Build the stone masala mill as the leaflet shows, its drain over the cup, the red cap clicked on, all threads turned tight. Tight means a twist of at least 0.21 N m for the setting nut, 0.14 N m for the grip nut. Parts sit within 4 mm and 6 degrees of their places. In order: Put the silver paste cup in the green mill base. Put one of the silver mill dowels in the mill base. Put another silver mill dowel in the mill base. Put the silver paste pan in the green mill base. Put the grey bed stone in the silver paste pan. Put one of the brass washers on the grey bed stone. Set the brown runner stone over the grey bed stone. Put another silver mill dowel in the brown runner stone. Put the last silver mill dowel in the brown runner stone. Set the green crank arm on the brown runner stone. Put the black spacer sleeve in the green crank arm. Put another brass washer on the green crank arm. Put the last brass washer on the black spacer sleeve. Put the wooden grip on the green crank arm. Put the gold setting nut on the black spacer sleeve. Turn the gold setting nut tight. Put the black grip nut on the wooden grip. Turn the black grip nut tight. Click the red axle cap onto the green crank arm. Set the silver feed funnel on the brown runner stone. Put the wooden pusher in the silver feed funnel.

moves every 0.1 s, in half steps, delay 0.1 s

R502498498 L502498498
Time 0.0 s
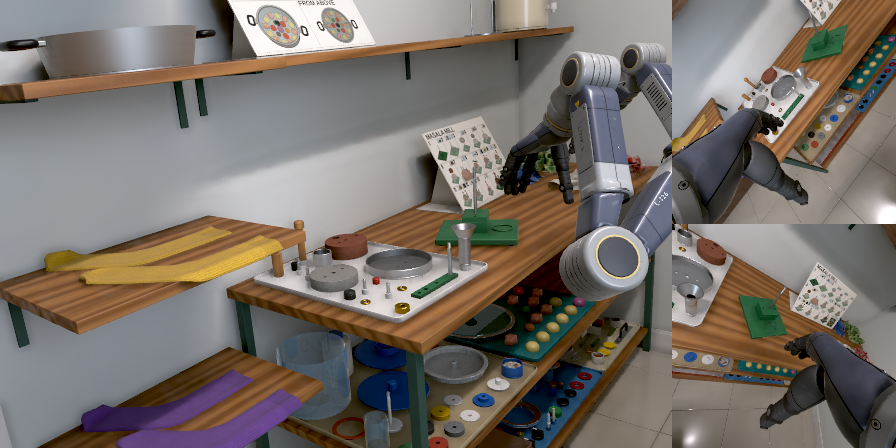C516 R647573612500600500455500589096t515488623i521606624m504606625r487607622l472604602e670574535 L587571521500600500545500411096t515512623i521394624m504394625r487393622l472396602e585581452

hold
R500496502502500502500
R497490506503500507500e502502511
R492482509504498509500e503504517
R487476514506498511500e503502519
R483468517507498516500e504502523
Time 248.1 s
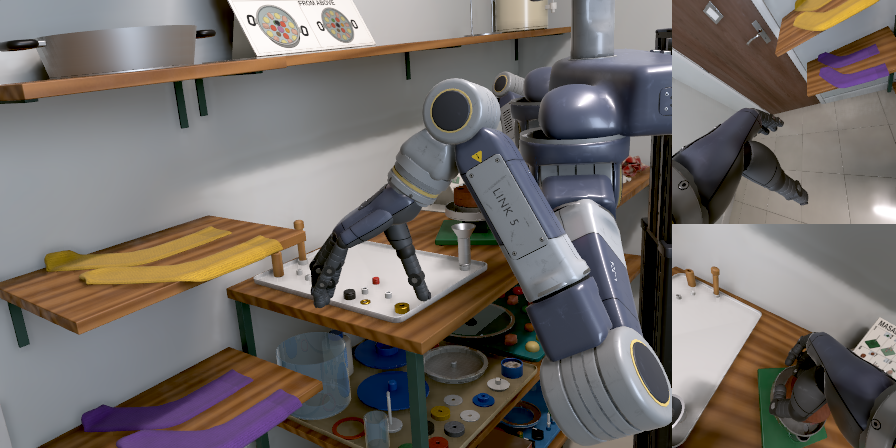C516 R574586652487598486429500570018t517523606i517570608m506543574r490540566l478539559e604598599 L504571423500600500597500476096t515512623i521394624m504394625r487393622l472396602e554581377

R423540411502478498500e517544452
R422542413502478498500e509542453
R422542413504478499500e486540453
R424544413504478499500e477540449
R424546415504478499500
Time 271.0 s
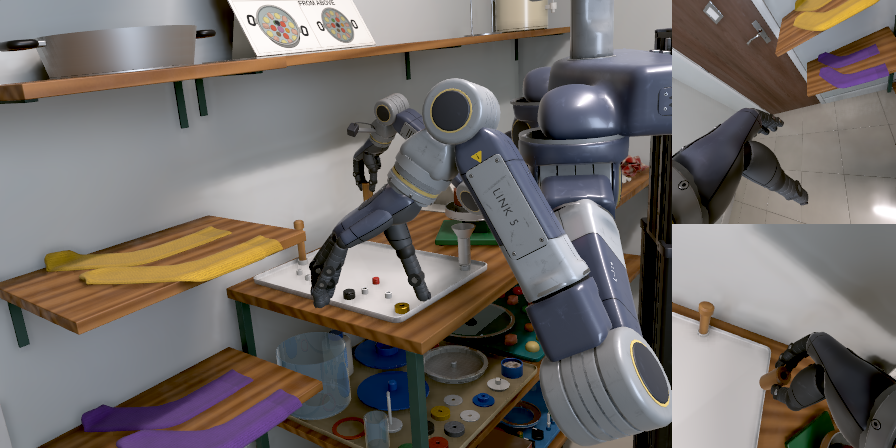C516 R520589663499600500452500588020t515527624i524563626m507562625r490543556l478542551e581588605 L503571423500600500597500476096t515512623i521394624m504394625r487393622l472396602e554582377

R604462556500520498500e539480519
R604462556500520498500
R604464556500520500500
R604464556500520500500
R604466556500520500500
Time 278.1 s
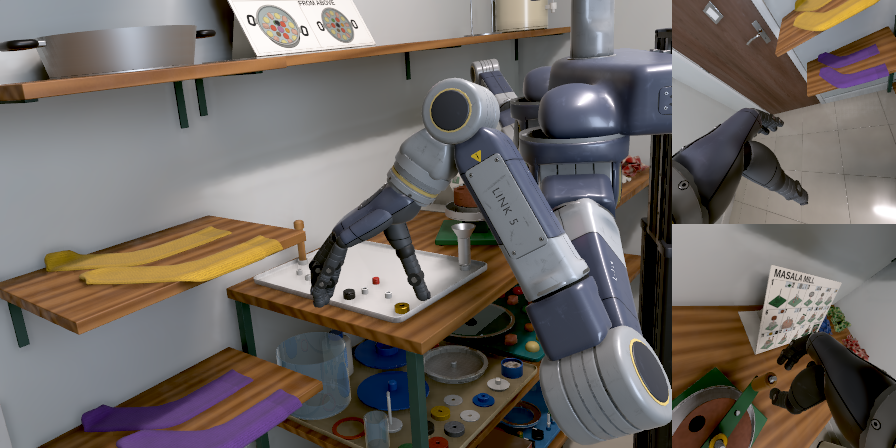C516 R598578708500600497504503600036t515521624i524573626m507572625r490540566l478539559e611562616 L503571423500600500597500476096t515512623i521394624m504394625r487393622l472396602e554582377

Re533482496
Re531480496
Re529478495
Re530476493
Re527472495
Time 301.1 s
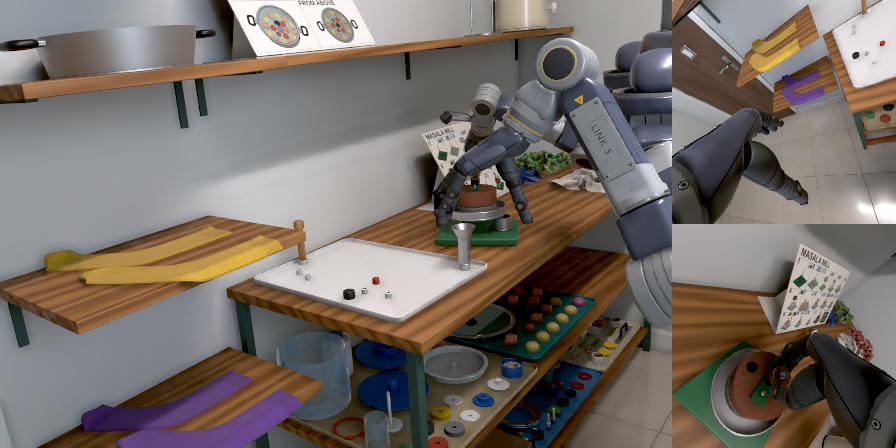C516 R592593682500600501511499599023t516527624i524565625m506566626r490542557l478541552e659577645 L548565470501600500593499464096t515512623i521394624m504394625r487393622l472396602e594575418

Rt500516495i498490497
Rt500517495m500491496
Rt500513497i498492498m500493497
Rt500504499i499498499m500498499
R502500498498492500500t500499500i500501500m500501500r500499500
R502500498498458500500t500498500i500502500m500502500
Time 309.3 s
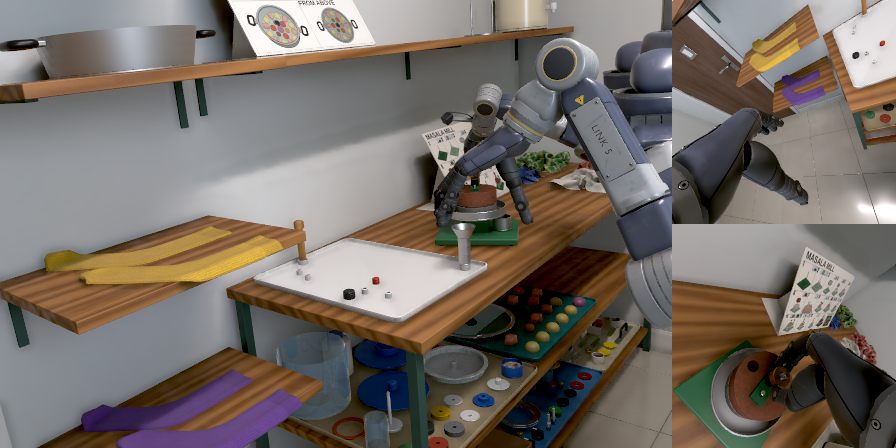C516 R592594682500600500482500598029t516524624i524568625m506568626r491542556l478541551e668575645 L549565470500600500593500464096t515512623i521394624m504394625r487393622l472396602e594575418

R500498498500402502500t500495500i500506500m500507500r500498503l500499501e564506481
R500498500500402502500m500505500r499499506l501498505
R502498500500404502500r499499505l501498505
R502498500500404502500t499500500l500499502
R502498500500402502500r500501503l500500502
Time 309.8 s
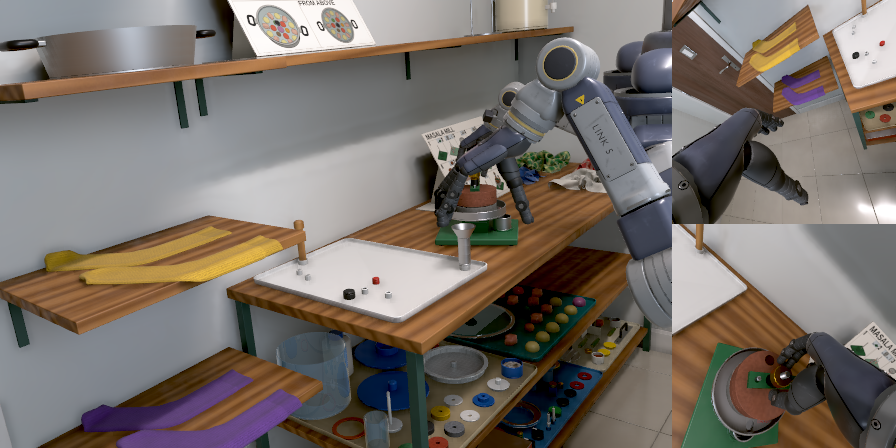C516 R592594682501600500407501537040t515519624i524574625m506574626r490540562l478539556e679575642 L549565470500600500593500464096t515512623i521394624m504394625r487393622l472396602e593575418

R500498500500402502500r500501503
R500498498500404502500i499500500l501499502e463468526
R502498498500404502500r500500502l500500502
R502498500500404502500t500504500i500495500m500495500r500499502l500500502
R500498498500402502500t500505500m500494500
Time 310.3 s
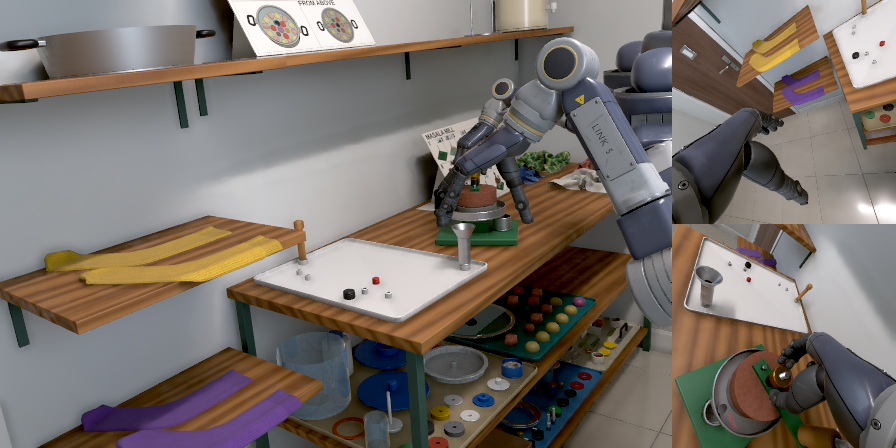C516 R592594682500600499414500448035t515522624i524571626m506572626r490540566l478539559e667567649 L549565470500600500593500464096t515512623i521394624m504394625r487393622l472396602e594575418

R500498498500410502500i500495500m500494500
R500498498500446500500t500504500i500494500m500494500
R502498498t500499500i500494500m500494500
Ri500494500m500494500
R504498499502508500500t500503499i499498499m500498499e514498501
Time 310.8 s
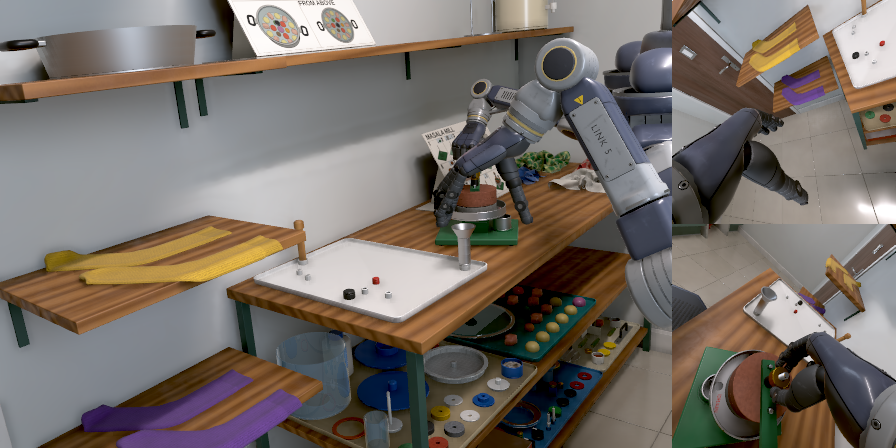C516 R591593682500600499436499423027t515522624i524565626m506565626r490540566l478539560e655560652 L549565470500600500593500464096t515512623i521394624m504394625r487393622l472396602e594575418

R504500501502542500500t501511498i499496498m500496497r500500498l501500499
R504500501500578498500t502517496i499493497m500493496r500500497l501500497
R504498501500594500500t502518496i499491498m500491497r500500497
R504498501500598500500t502516496m500491497r500500497l501500497e573546469
R502498498500598500500r500500497
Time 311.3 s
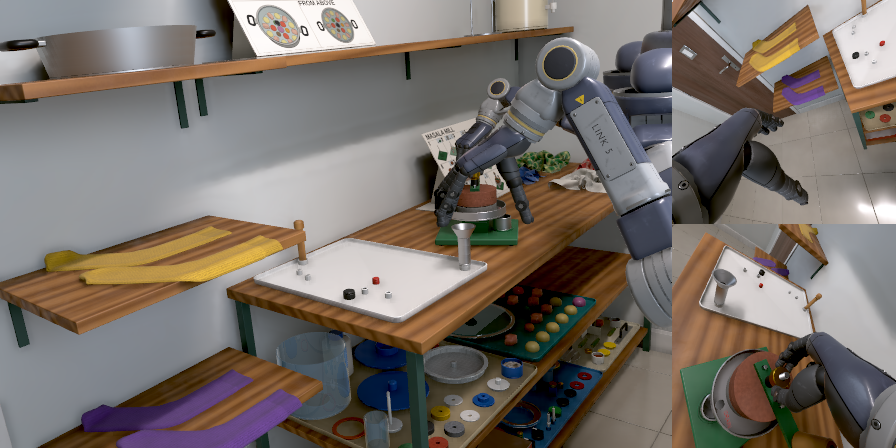C516 R591594682501600500402501479024t514526624i524565626m507565626r490540563l479539556e672569647 L549565470500600500593500464096t515512623i521394624m504394625r487393622l472396602e594575418

R502498498502598500500i498490497m499490496r500500497l500500498
R502498498502598500500t503515496r500500497l500500498e537520478
R502498498500598500500
R502498498500598500500r500501497l500501498
R503498496502598500500
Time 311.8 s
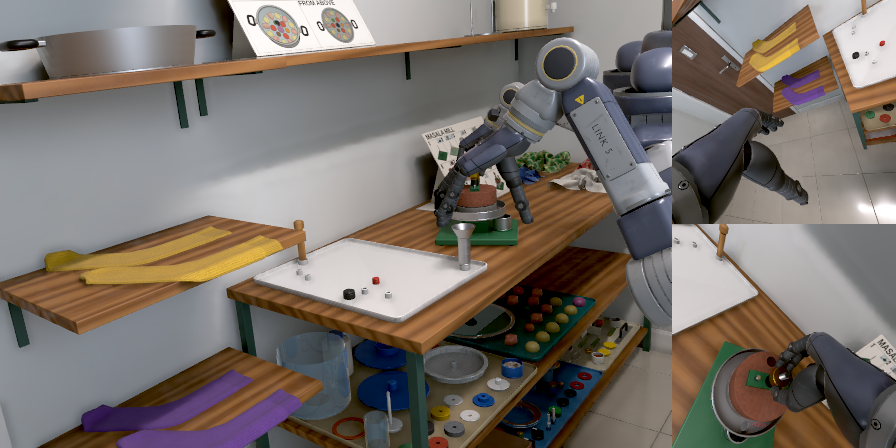C516 R591594683500600499430501572024t515526624i524565626m506565625r490540558l479540553e679575642 L549565470500600500593500464096t515512623i521394624m504394625r487393622l472396602e594575418

R503498496502598500500e463494516
R503498496500596500500r500501499l500501499
R503498496500596498500
R503498496500592498500t501511498i499493498m500493498e421486520
R501498496500558498500t500504499i500497499m500498499
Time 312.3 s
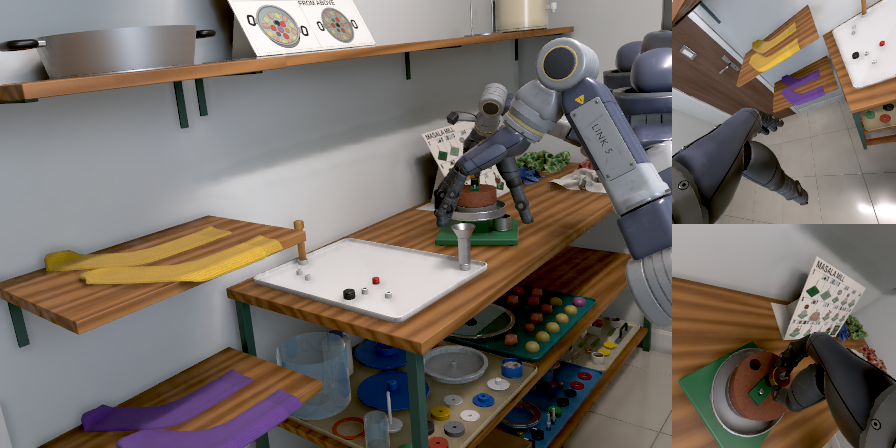C516 R591594683499600500509500600024t515526624i524565626m506565626r490541557l478541552e663573647 L549565470500600500593500464096t515512623i521394624m504394625r487393622l472396602e594575418

R501498496500512498500t500499500i500501500m500501500r500499500l500499501
R503498496500462498500t500498500i500502500m500502500
R502500498500422500500t500497500i499503500m500503500e565506488
R502500498500406502500t500496500i500504500m500504500
R502498498500404502500t500496500i500507500m500507499r500499502l501499503
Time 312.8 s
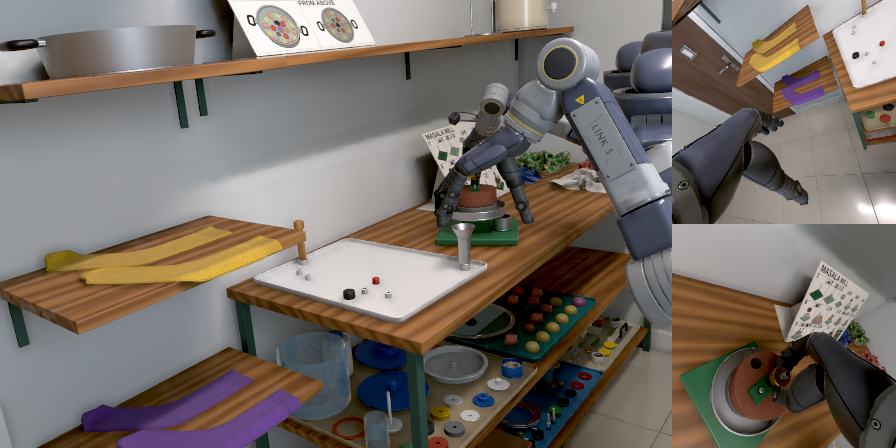C516 R592594682500600500464500593032t515522624i524569626m506570626r491540557l478540552e673574645 L549565470500600500593500464096t515512623i521394624m504394625r487393622l472396602e594575418

R500498498500404502500i500505500r500501505l501499504e550502483
R500500500500402502500m500503500r500500505l500500502
R502498502500402502500r500499503l500500502
R504498501500404502500r499500502l500500502
R502498500500404502500m501500500r500500502
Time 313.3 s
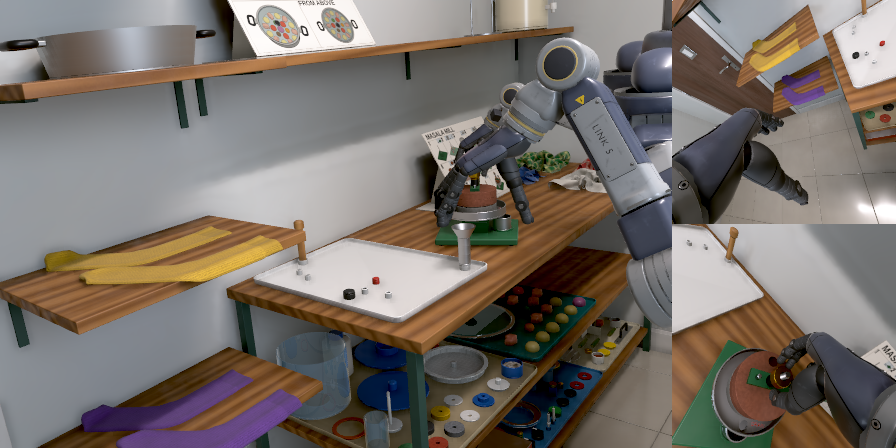C516 R592594682501600499402501519040t515520624i524574626m506575625r490540563l478539557e679573643 L549565470500600500593500464096t515512623i521394624m504394625r487393622l472396602e594575418

R502498500500404502500r500500502l500500502
R500498498500404502500r500500502e448464529
R500498498502402502500t500503501i500495500m500496500l501500502
R502498500502402502500t500504501i500494500m500495500
R502498498500410500500t500505500i500494500m500495500r500500501
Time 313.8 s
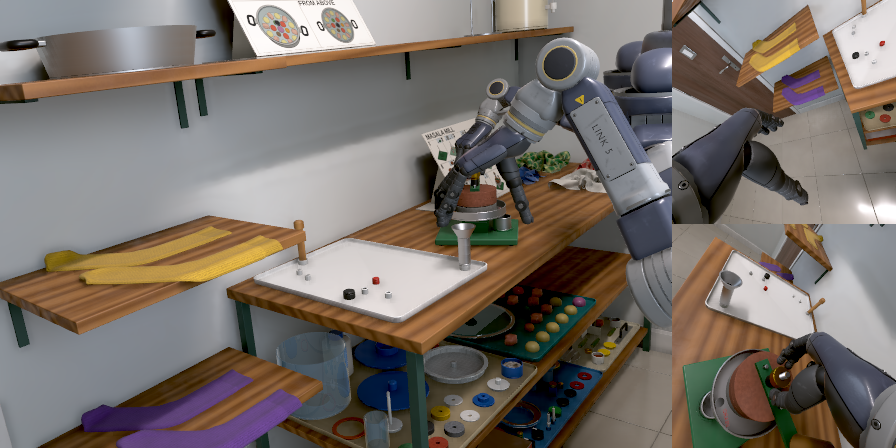C516 R592594683500600500425499434032t515523625i524569626m507571625r490540566l479539560e663563650 L549565470500600500593500464096t515512623i521394624m504394625r487393622l472396602e593575418

R500498498500446500500t500506500i500494500m500495500
Rt500506500i500494500m500495500
Rt500501500i499493500m500495500
R504498499500508500500i499499499m500495500
R502500498500542498500t501508498i499495498m500498499e544518494
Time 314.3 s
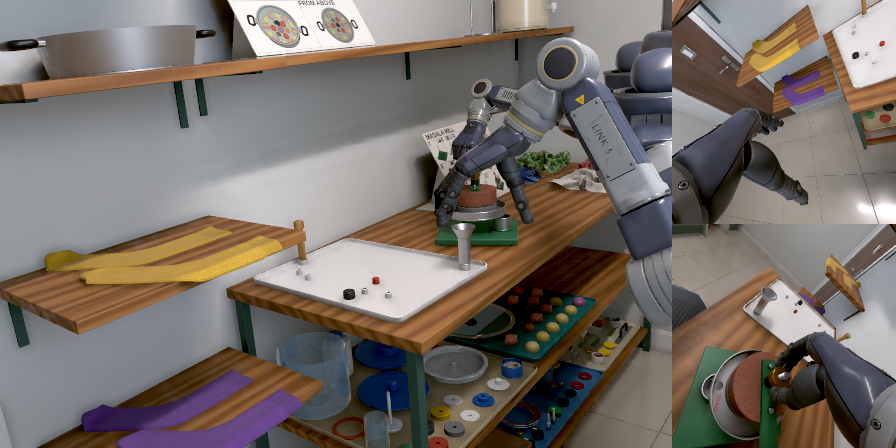C516 R591593682499600499435499424027t514523625i524565626m507565626r490540566l479539560e656559652 L549565470500600500593500464096t515512623i521394624m504394625r487393622l472396602e594575418

R504500501500578498500t502516497i499493498m499496498r500501498l500500498
R504500499500594500500t502521495i499490498m499493497r500500497l500500497
R502500498502598500500t503521494i498489497m499491496r500500497e575544469
R502500498502598500500r500500497l501500497
R502500498500598502500r500500497
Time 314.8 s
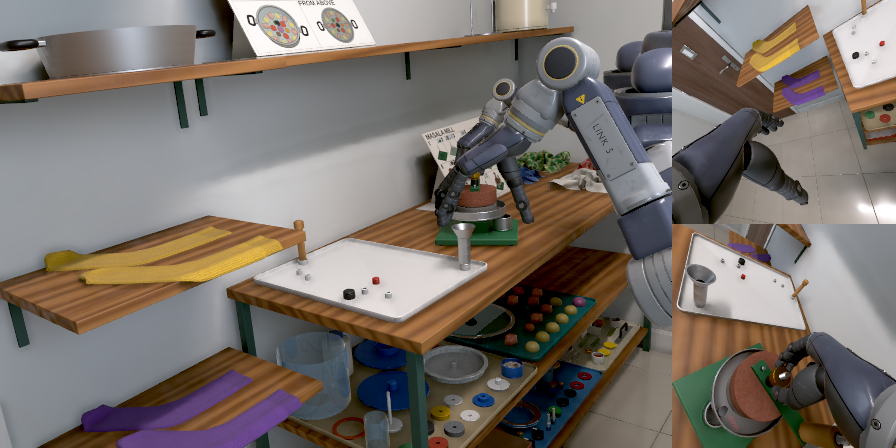C516 R592594682501600500400501506024t513527624i524565626m506566625r490540562l479539556e676570645 L549565470500600500593500464096t515512623i521394624m504394625r487393622l472396602e594575418

R502498498500598502500t504519495r500500497l501501498e536518480
R502498498500598500500r500500497l500500498
R502498498500598500500
R502498498502596500500t505519495r500501497l500500498
R502498498502596498500e458494517
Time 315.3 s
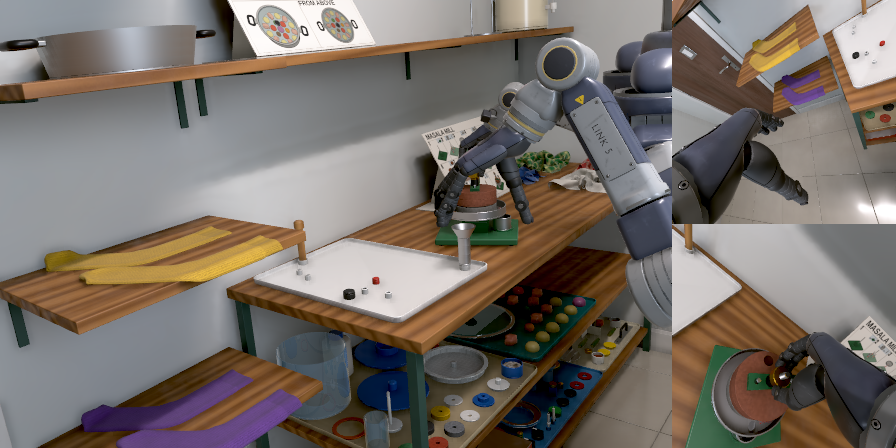C516 R592594682499600500437500578024t514527625i524565626m506566625r491540558l479539553e679573643 L549565470500600500593500464096t515512623i521394624m504394625r487393622l472396602e593575418

R502498498500598498500
R500498498500598498500r499501499l500501499e424484525
R500498498500590498500
R502498498502556498500
R502498498500520498500t503519495r500502499l500501499
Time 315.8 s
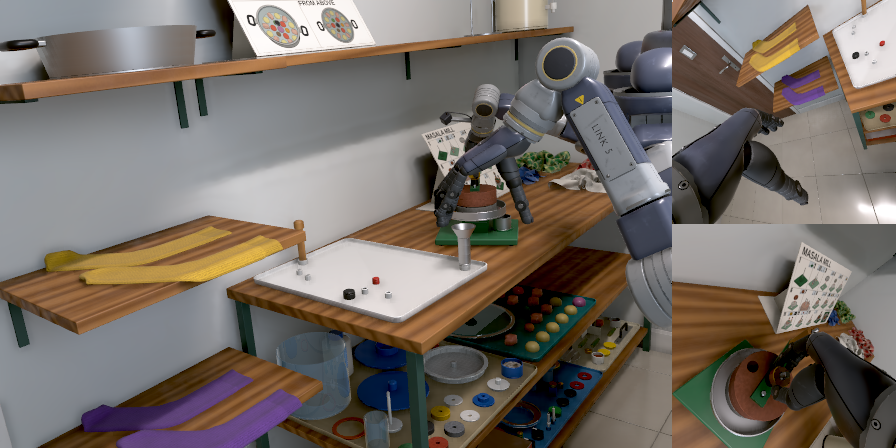C516 R592594683500600501512499599024t514526625i524565626m505566625r490542557l479541552e662571648 L549565470501600500593500464096t515512623i521394624m504394625r487393622l472396602e594575418

R502498498500504500500
hold
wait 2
Rt502514497i499491498m500493498
R500498498500492500500t501505499i500497499m500498499
R500500498498458500500t500499500i500501500m500501500e537500497
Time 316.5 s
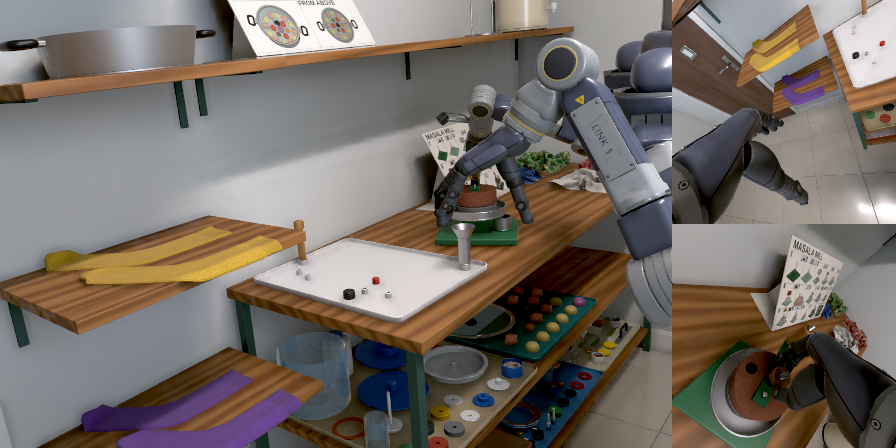C516 R591594683500600501510499599025t514526625i525565626m505566625r490543556l478541551e662571648 L549565470500600500593500464096t515512623i521394624m504394625r487393622l472396602e594575418

R500500498498422500500t500498500i499502500m500502500
R502498498500406500500t500497500i499503500m500503500e575508481
R502498498500404502500t500496500i500504500m500504500
R502500498500404502500t500494500i500508500m500507500r500498504l500500503
R502500498500402502500t501496500i500506500m501504500r500499503l500499503e537500486
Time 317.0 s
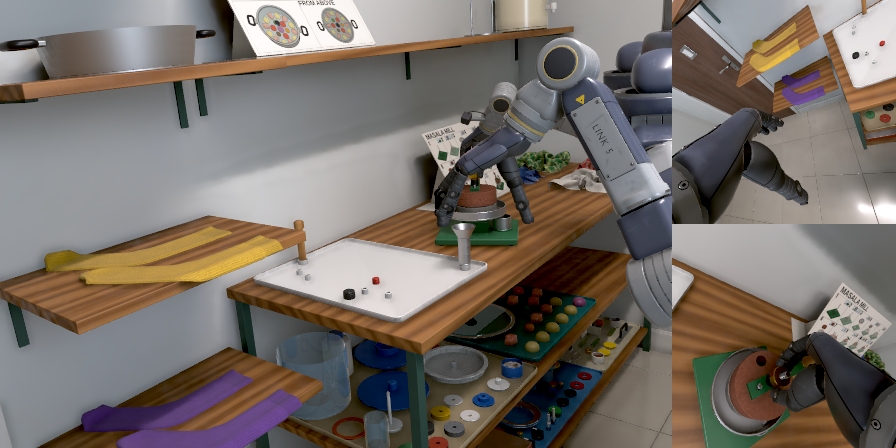C516 R591594682501600499440501580034t514522625i524570626m505571625r490543556l478541551e679573643 L549565470500600500593500464096t515512623i521394624m504394625r487393622l472396602e593575418

R502498500500402502500m501502500r500498506l501498506
R502496500500404502500t501500500r500500504l500499503
R502498500500404502500i500499500r500500504l500500503
R502498500500404502500r500500502l500500502
R500498500500402502500r500500502e446464529
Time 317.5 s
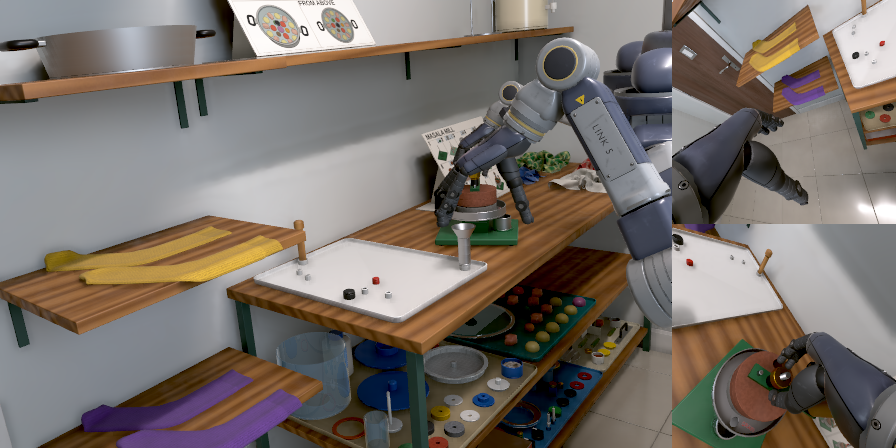C516 R592594682501600500400501501040t515519625i524575626m506574625r490541563l478540557e675569646 L549565470500600500593500464096t515512623i521394624m504394625r487393622l472396602e593575418

R500498498500402502500t500506500i500493500m500496500r500499503l501499502
R502498498500404502500i500492500m500495500r500499502
R502498498500410502500t500506500i500492499m500495500
R500498498502444500500t500506500i500492499m500495500
Rt500500499i500493500m500495500
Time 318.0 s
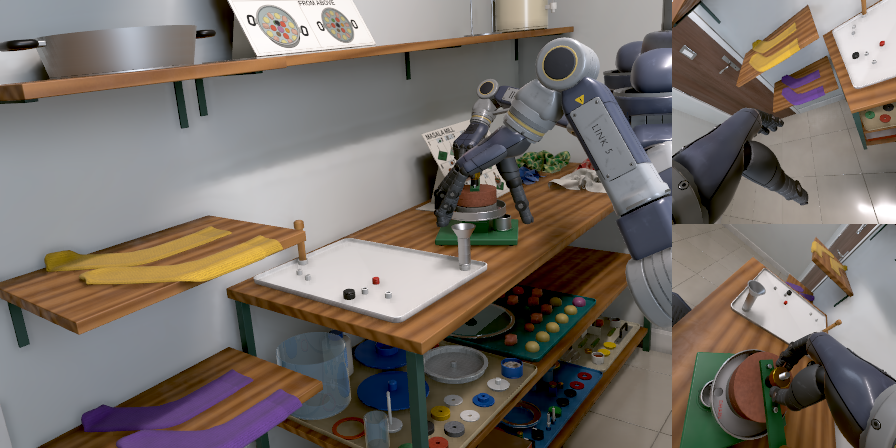C516 R591594682500600499436499423027t516524625i524565626m506568625r490540566l479539559e657558652 L549565470500600500593500464096t515512623i521394624m504394625r487393622l472396602e593575418

Ri500499500m500495500
R504500499500508500500t499501499m500495500
R504500501500542500500t500507499i499494498m500499499e544520494
R504500501500578498500t501513498i499491498m500497498r500500498l500501498
R504500499500596500500t502518496i498489497m500494497r500500497l501500497
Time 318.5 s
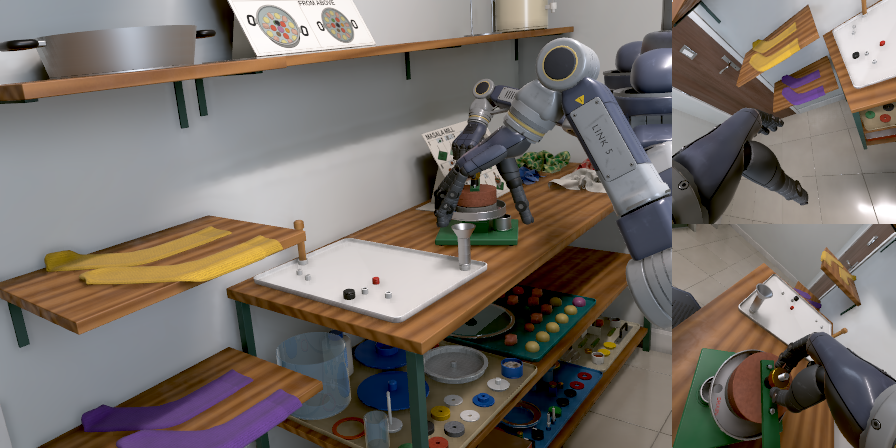C516 R591594682500600500422500438025t514524624i525564626m506565626r490540566l479539559e665563650 L549565470501600500593500464096t515512623i521394624m504394625r487393622l472396602e593575418

R504498501500598502500t503519495i498488496m499492496r500500497l501500497e579540470
R502498500500598500500t504518495r500500497l501500497
R502500498500598500500m499491496r500500497
R502498498502598500500t505517495m500492497r500500497l500500498
R502498498502598500500r500500497l500500498e522504490
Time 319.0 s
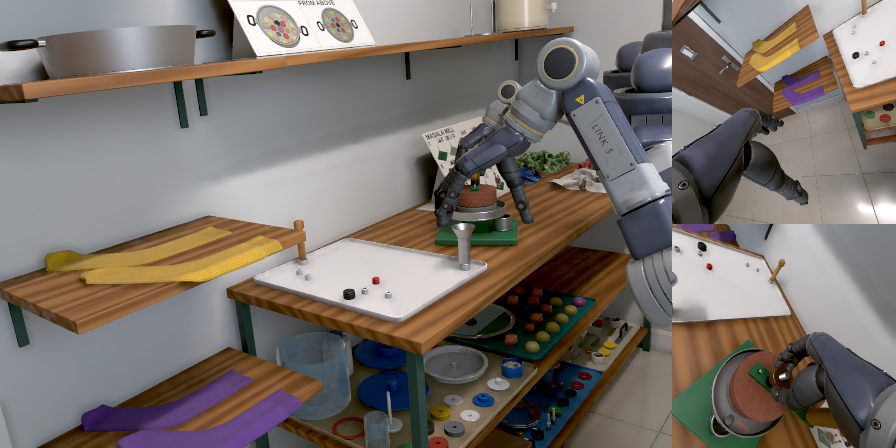C516 R591594682501600500406501533023t514526624i525563626m506565625r490540561l479539555e681571643 L549565470500600500593500464096t515512623i521394624m504394625r487393622l472396602e593575418

R502498498500598500500
R503498496500598500500t505517496i497487496r500501497l500501498
R501498496502598500500
R501498496502598500500e441488524
R501498496500598498500r499501499l500501499
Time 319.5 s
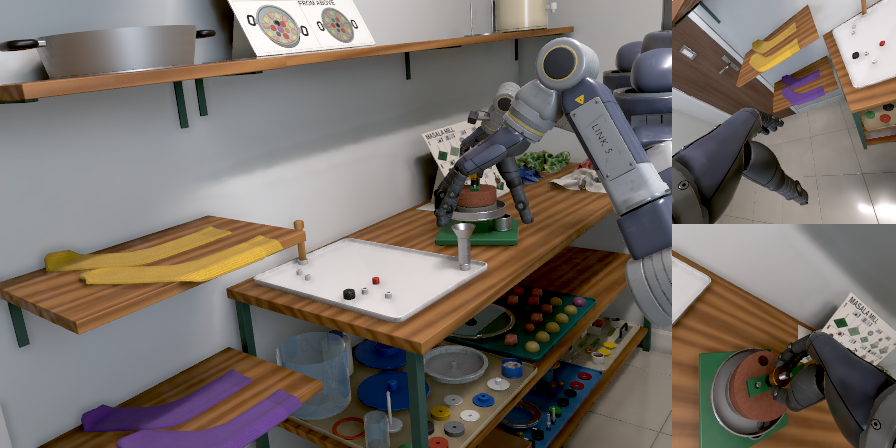C516 R592594683500600500461500592023t515526624i525564626m506565625r491541557l479540552e674570646 L549565470500600500593500464096t515512623i521394624m504394625r487393622l472396602e593575418

R501498496500590498500t503513497i498490497m500494498
R501498496502556498500t501504499i499496499m500498499r500501500
R501498496500512500500t500499500i500501500m500501500r501499501l500499501
R501500496500462500500t500498500i500502500m500502500e533498496
R503500496500422500500t500497500i500503500m500503500
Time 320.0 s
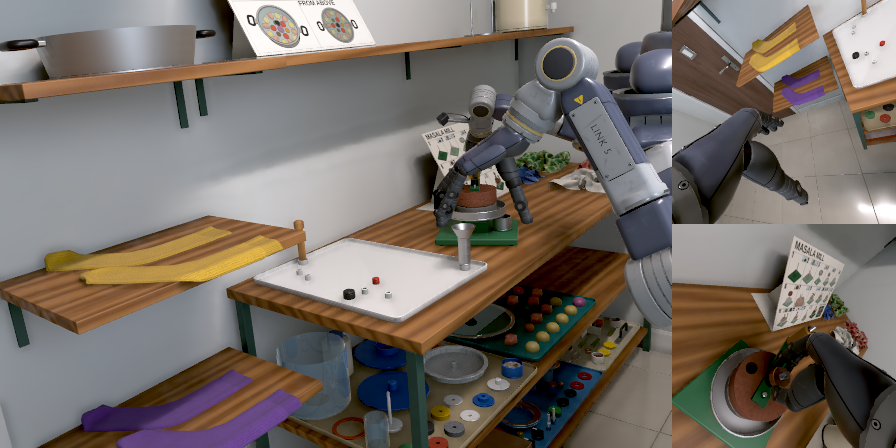C516 R591594683500600500506500600026t515525624i525566626m506567625r491541557l478540552e666569648 L549565470500600500593500464096t515512623i521394624m504394625r487393622l472396602e593575418

R502498498500406500500t500496500i500504500m500504500
R500498498500404502500t500495500i500509499m500507500r500499502l500500503e565508477
R500498498500404502500t500497500i499508499m500505500r499501505
R502498500500404502500i499504499r499500505
R502498500500404502500i499500500r500499503l500500502
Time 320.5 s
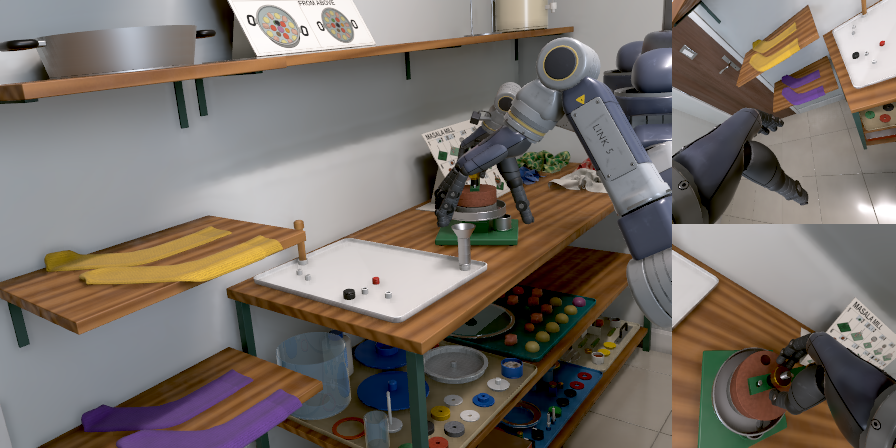C516 R591594682501600500427501568040t515520624i525576625m506574625r490540561l478540555e681570643 L549565470500600500593500464096t515512623i521394624m504394625r487393622l472396602e593575418

R502498500500402502500r500499503e495490507
R502498500500402502500l500500502
R502498500500404502500
R500498500500404502500r500501501l500500502
R500498500500402502500t500504500i500496500m500496500r500501501l501499502e428460529
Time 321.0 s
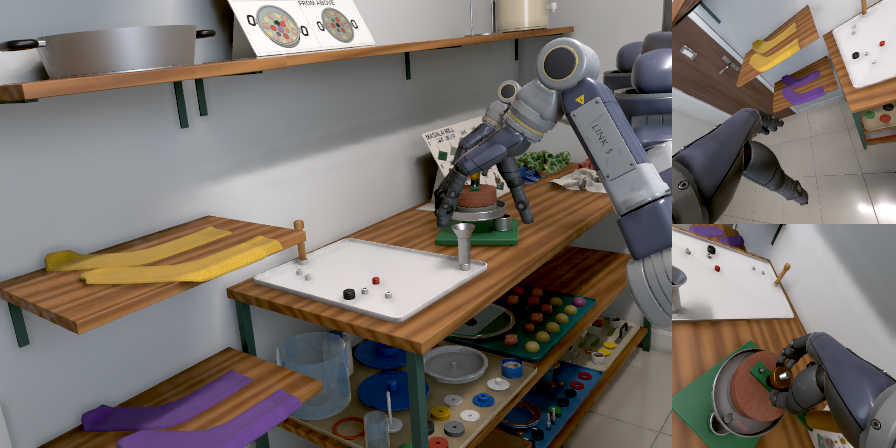C516 R592594682500600499404500474040t515519624i524575625m506574625r490540565l478540558e673566648 L549565470500600500593500464096t515512623i521394624m504394625r487393622l472396602e593575418

R502498498502402500500t500505500i500495500m500495500l501499502
R502498498502410500500i500495500m500495500
R500498498500446500500t500504500i500495500m500495500
Rt500504500i500495500m500495500
R504500499t500499500i500495500m500495500
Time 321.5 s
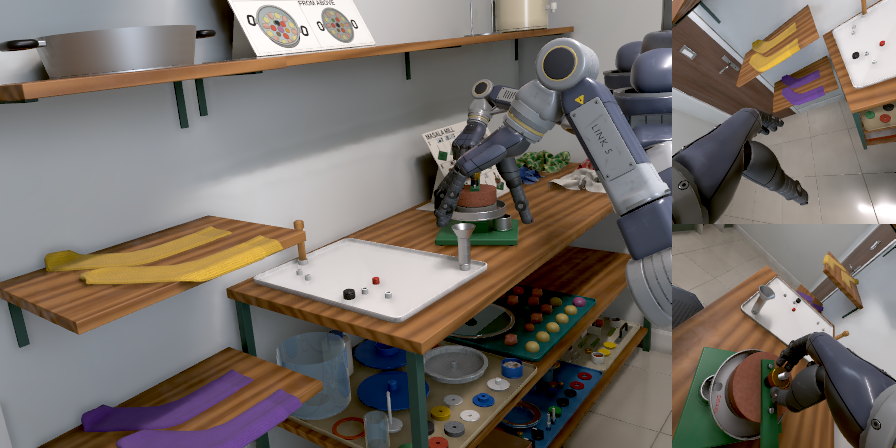C516 R591594682500600499436499423028t515524625i524567625m506566625r490540566l479539559e657558652 L549565470501600500593500464096t515512623i521394624m504394625r487393622l472396602e593575418

R504500499500508500500i500495500m500495500
R502500498500542500500t501505499i499498499m500499499e546520492
R502500500502578498500t501512498i499496499m500496498r500500498l500500498
R504500501500594500500t502519496i498494498m500494497r500500497
R504498499500598502500t502518496i499492498m500492497l501500497e578538472
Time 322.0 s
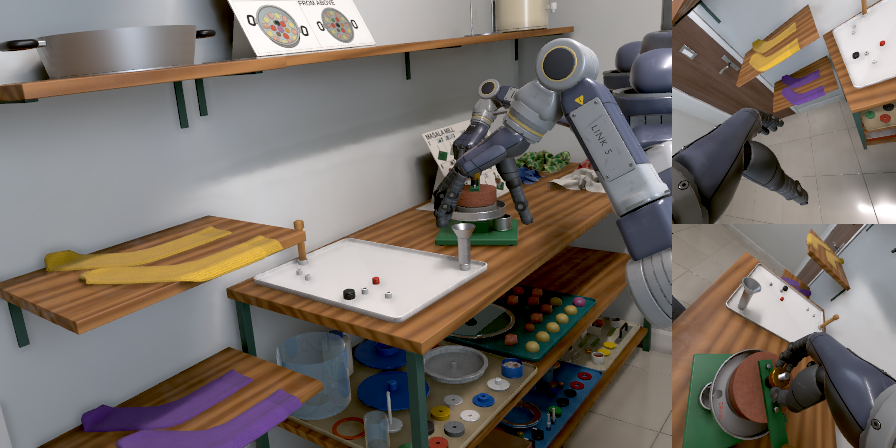C516 R591594682501600500412501453025t514525624i524565625m506565625r490540565l479539558e670564649 L549565470500600500593500464096t515512623i521394624m504394625r487393622l472396602e594575418

R502498498500598500500i499490497m500491496r500500497
R502498498500598500500m500490496r500500497l501501497
R503498496502598500500r500500497
R503498496502598500500t504517496r500500497l500500498e524500490
R501498496500598502500r500500497l500500498
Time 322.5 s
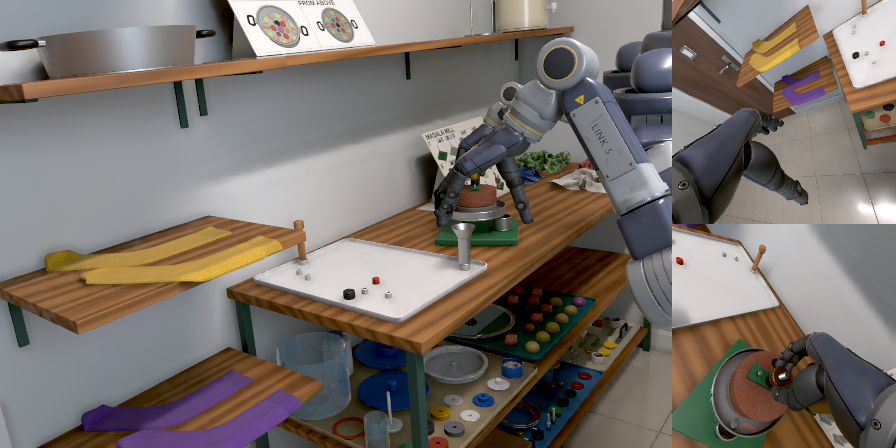C516 R591594683501600500409501542024t513526624i524565625m507565625r490540560l479540554e683569643 L549565470501600500593500464096t515512623i521394624m504394625r487393622l472396602e593575418

R501498496500598500500
R501498496502598500500
R501498496502598500500r499501499l500501499e441488524
R501498496500598500500
R501498496500590498500
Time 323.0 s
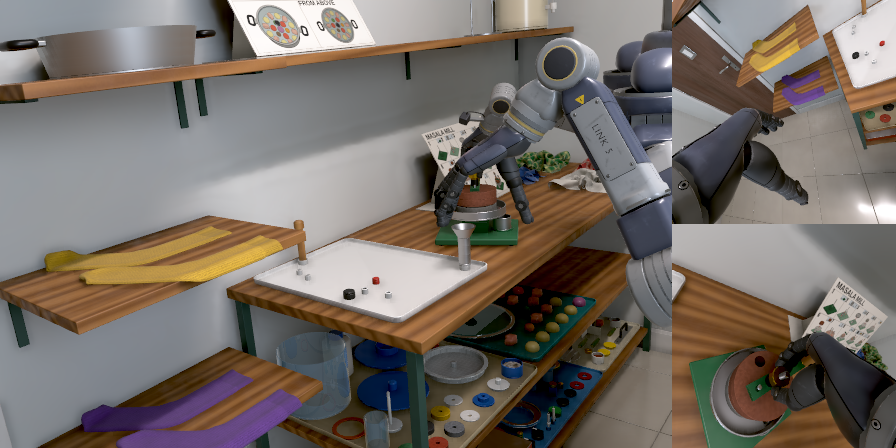C516 R592594683499600499488500599024t514526624i525565625m507565625r490541557l479541552e670567648 L549565470500600500593500464096t515512623i521394624m504394625r487393622l472396602e593575418

R499498496502556498500t504517495r500501499l500501499
R499498496502520498500
R501498496500504500500
Rr500502499
Rt502513497i498493498m499493498r500501499
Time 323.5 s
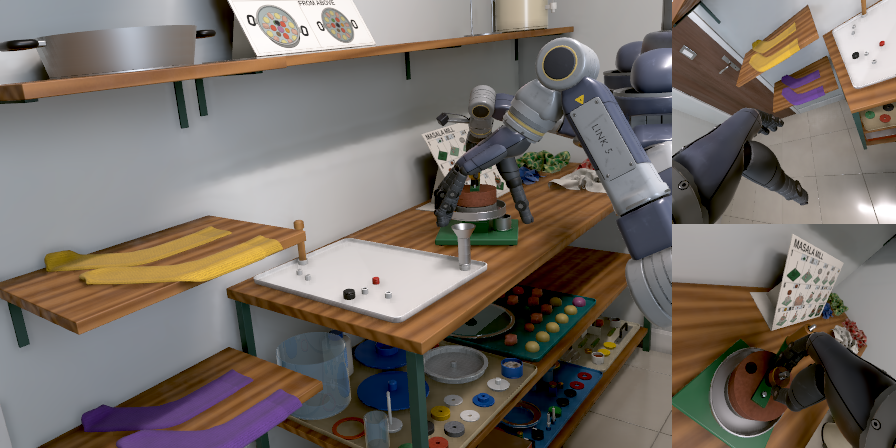C516 R592594683500600500513500599024t515526624i525565625m507565625r490542556l478542551e663567649 L549565470500600500593500464096t515512623i521394624m504394625r487393622l472396602e593575418

Rt500504499i499497499m500498499r500499500
R500498498500492500500t500499500i500501500m500501500
R500498498500458500500t500498500i501502500m500502500e542498495
R500500498500422502500t500497500i500503500m500503500
R503498496500406502500t500496500i500504500m500503500e581506478
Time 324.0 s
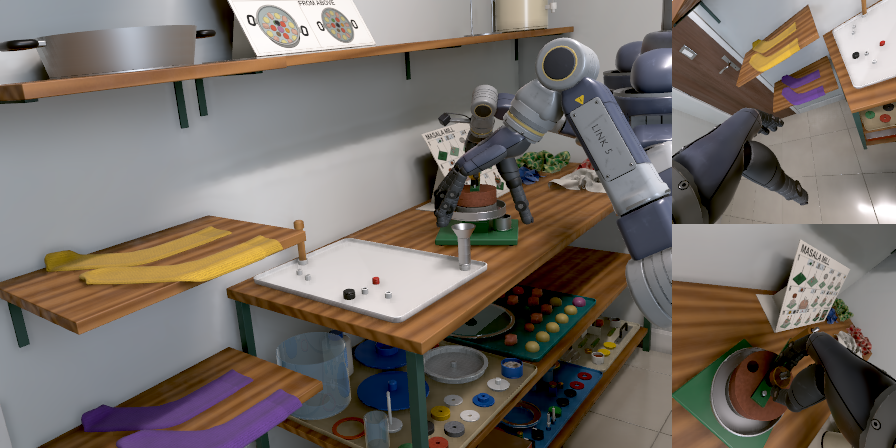C516 R591594682500600500491500600029t515524624i525568625m506568626r490541556l478542551e671567648 L549565470501600500593500464096t515512623i521394624m504394625r487393622l472396602e593575418

R502498498500404502500t500495500i500506500m500507500r500499502l500499504
R502498500500404502500i500505500r500499506l500499503
R502498500500402502500i499503500m500503500l501498506
R502498500502402502500e515498495
R502498500500404502500r500500502l500500503
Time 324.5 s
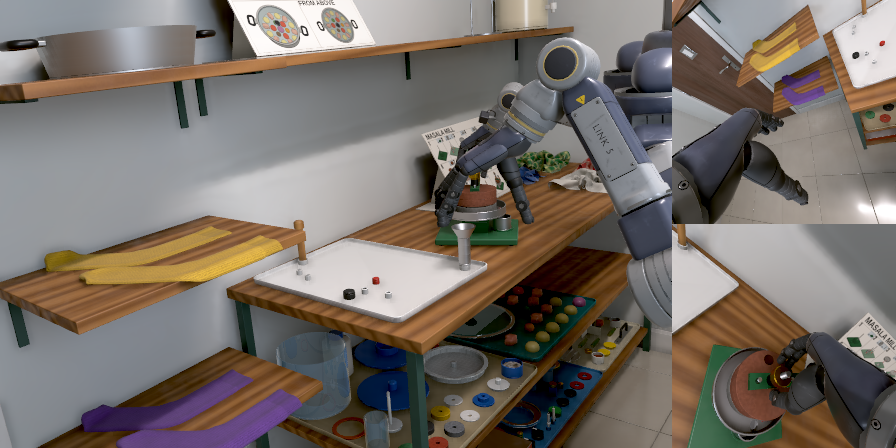C516 R591594682501600500415501553040t514519624i524574625m506575626r490540562l479540556e683568644 L549565470500600500593500464096t515512623i521394624m504394625r487393622l472396602e593575418

R502496500500404502500r500500502l500500502
R502498500500404502500t501500500r500500502
R502500500500404502500r500500502
R500500498500402502500t500504500i500496500m500495500r500500502e428464529
R500498498500402500500t500505500i500495500l500500501
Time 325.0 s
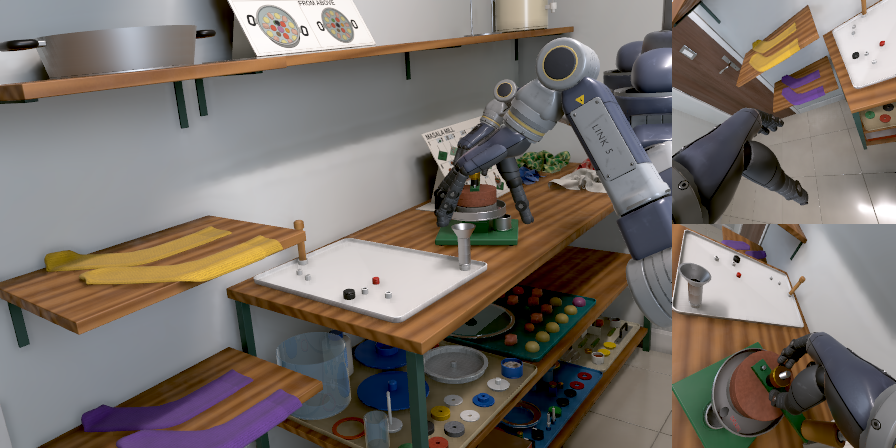C516 R592594682500600499410500456039t515520624i524574625m506573626r490540565l479539559e669563649 L549565470500600500593500464096t515512623i521394624m504394625r487393622l472396602e593575418

R502496498500410500500i500495500m500494500
R500496498500446502500t500504500i500495500m500494500
R502498498502482500500t500504500i500495500m500494500
R504500499t500499500i500495500m500494500
R502500498500508500500i500494500m500499500
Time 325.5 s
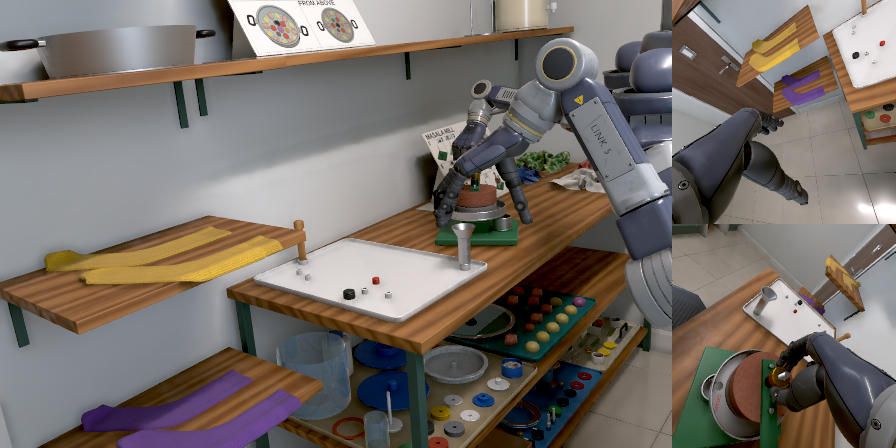C516 R591594682500600500437500423027t515523625i524566626m506566626r490540566l478539560e657557652 L549565470500600500593500464096t515512623i521394624m504394625r487393622l472396602e594575418

R502500498500542498500t500507499i500497499m500496498l501500499e544516494
R504500501500578498500t501516497i499496498m500494497r500500497l501500497
R504500501500594500500t502520495i499494497m499491496
R504500501500598502500r500500497l501500497e583536470
R502498498502600502500t503516496i499493498m499490496r500500497l500500498
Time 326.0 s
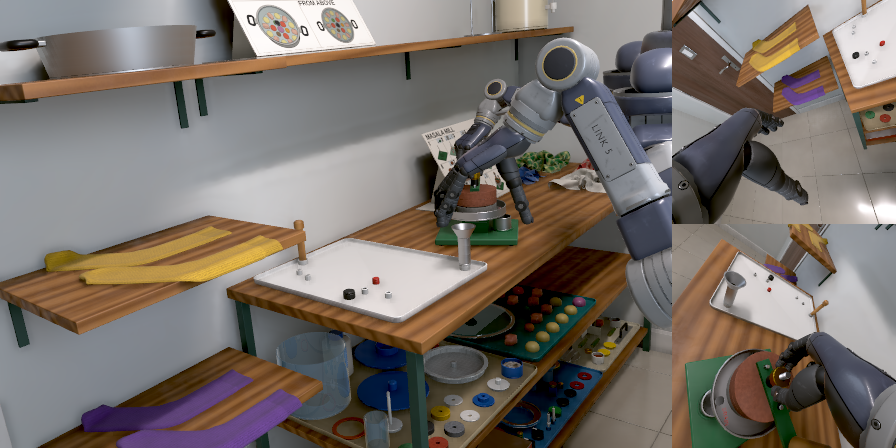C516 R592594682500600500402500479024t514527624i524565625m506566626r490540563l479539557e675565648 L549565470500600500593500464096t515512623i521394624m504394625r487393622l472396602e594575418

R502498498502598500500i498492498m500490496r500500497l500500498
R502498498500596500500r500500497l500500498
R502498498500594500500
R502498498500594500500r500501497l500501498e504490503
R502498498502596500500
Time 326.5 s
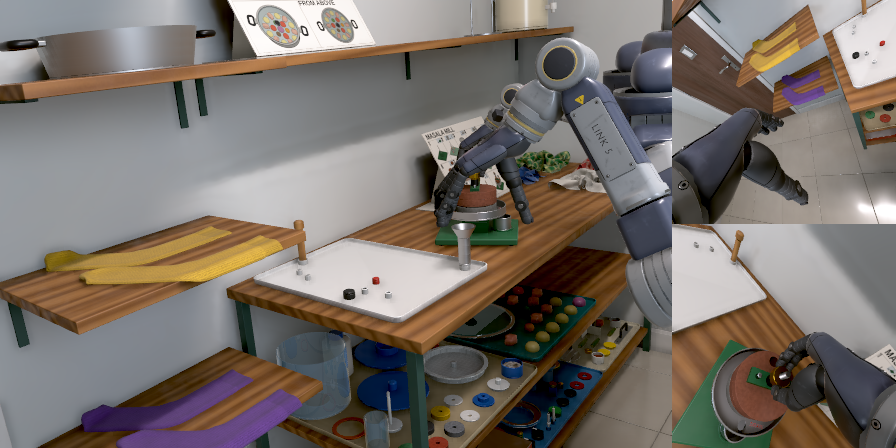C516 R592594682500600499417501556024t515527624i524565625m506566626r490540559l479539554e683567644 L549565470501600500593500464096t515512623i521394624m504394625r487393622l472396602e593575418

R502498498502598500500
R502498498500598500500r499501499l500501498e436488525
R502498498500598498500
R502498498502594498500t501512497i499493498m500492497r500501499
R503498496502560498500t500505499i500497499m500497499r501500500l500500501e441494512
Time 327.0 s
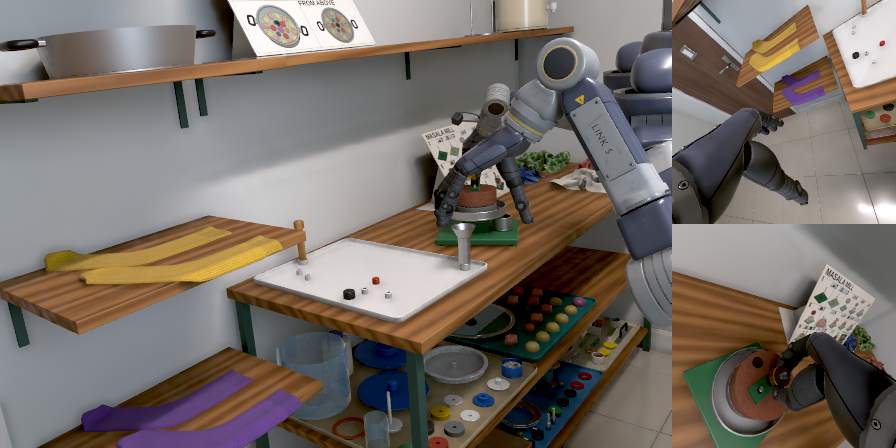C516 R592594683500600500494500600024t515526624i524565625m506566625r490541557l478541551e667565649 L549565470500600500593500464096t515512623i521394624m504394625r487393622l472396602e593575418

R503498496500518498500t500499500i500501500m500501500
R502498498500468500500t500498500i500502500m500502500r500499501
R502500498500426500500t500497500i499503500m500503500e568504486
R502500498500406500500t500496500i500504500m500503500l500499500
R502498498500402502500t500495500i500507500m500506500r500500503l501498503e571506476
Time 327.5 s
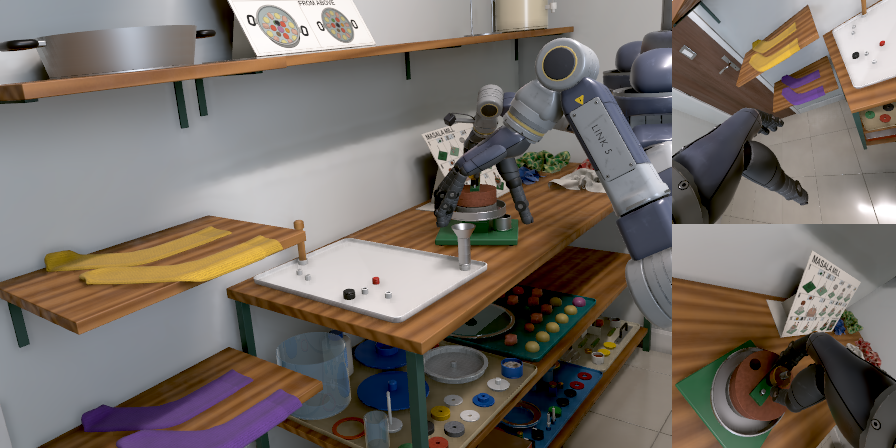C516 R592595682501600500475500597030t515524624i524569625m506569626r490541558l478541552e676565647 L549565470500600500593500464096t515512623i521394624m504394625r487393622l472396602e594575418

R500496498500402502500i500505500r500500504
R500496500500404502500
R502498500500404502500l500500502
R502498500500406502500r500500502
R502498500499406504500l500500502e475494512
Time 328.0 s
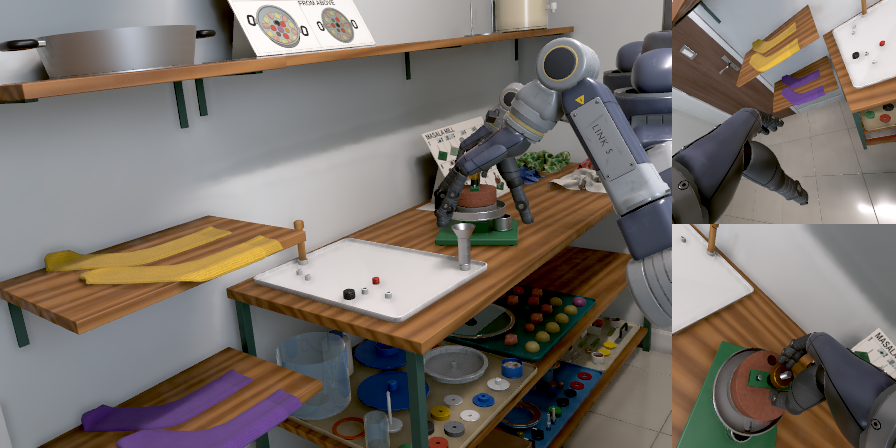C516 R592594682501600500408501539040t515519624i524575625m506575626r491541562l479539556e683566644 L549565470500600500593500464096t515512623i521394624m504394625r487393622l472396602e593575418

R500498500500404502500r500500502
R502498500500404502500r499500502l500500502
R500498498500404502500t500502500i500498500m500497499r499500503l500500502
R500498498502402502500t500505500i500495500m500494499r500500502e415460529
R502498500502406500500i500495500
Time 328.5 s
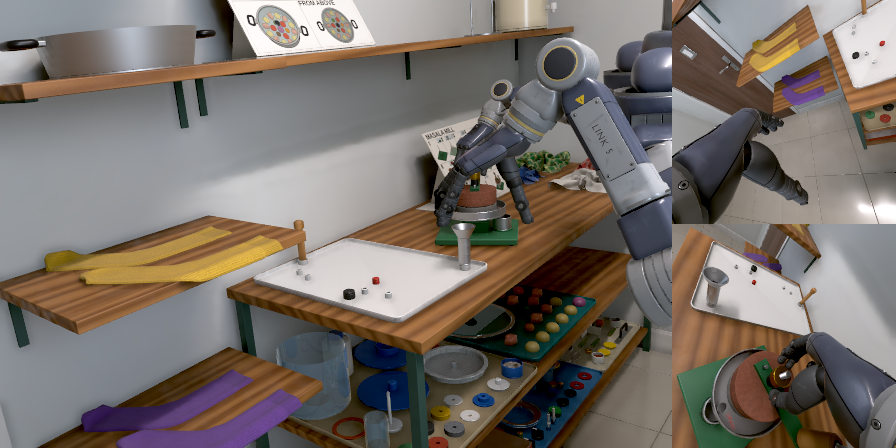C516 R591594682500600499418499443036t515521624i524572625m506572625r490540566l478539559e666560651 L549565470500600500593500464096t515512623i521394624m504394625r487393622l472396602e594575418

R502498500500438500500t500504500i500495500m500496500
R500498498500476500500t500504500i500495500m500496500
Rt500499500i500495500m500496500
R504498499502504500500i500495500m500496500
R502500498500536498500t500502500i500499500m501500500
